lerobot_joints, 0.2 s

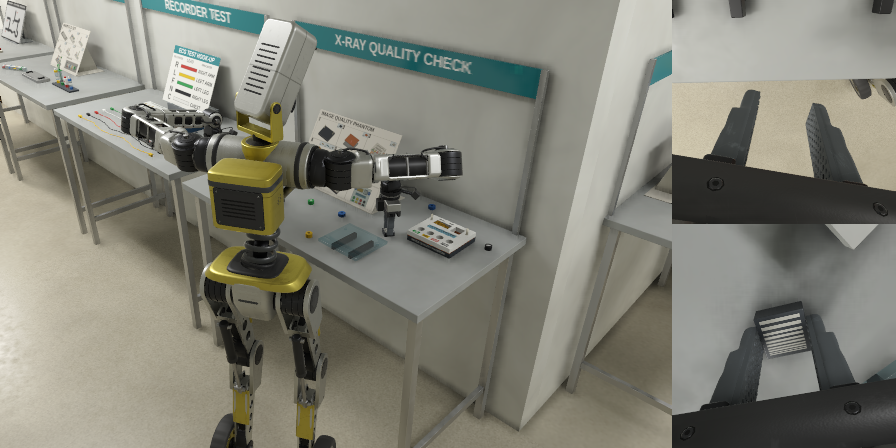R joints 91 67 -118 113 -101 65 -66, 368 -307 22, 0 0 -100, -91 -42 0, 35. L joints 101 65 -112 98 -87 78 -12, 440 355 115, 0 0 -100, -69 -72 0, 38. Torso joints 470. Base. Camera -1293 -584 984, 84 23 -49, 27 -96 0
{"right_j1.pos": 90.8, "right_j2.pos": 66.8, "right_j3.pos": -118.2, "right_j4.pos": 113.2, "right_j5.pos": -101.1, "right_j6.pos": 65.0, "right_j7.pos": -66.0, "right_grip.pos": 32, "left_j1.pos": 101.3, "left_j2.pos": 65.4, "left_j3.pos": -112.2, "left_j4.pos": 98.1, "left_j5.pos": -86.8, "left_j6.pos": 77.5, "left_j7.pos": -12.4, "left_grip.pos": 34, "t1.pos": 470.5, "forward.pos": 0.0, "left.pos": 0.0, "turn_left.pos": 0.0}

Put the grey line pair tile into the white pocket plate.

{"right_j1.pos": 91.3, "right_j2.pos": 67.1, "right_j3.pos": -118.0, "right_j4.pos": 113.6, "right_j5.pos": -100.8, "right_j6.pos": 65.6, "right_j7.pos": -66.1, "right_grip.pos": 0, "left_j1.pos": 101.3, "left_j2.pos": 65.5, "left_j3.pos": -112.2, "left_j4.pos": 98.1, "left_j5.pos": -86.8, "left_j6.pos": 77.5, "left_j7.pos": -12.4, "left_grip.pos": 34, "t1.pos": 470.5, "forward.pos": -0.2, "left.pos": 0.0, "turn_left.pos": 0.0}
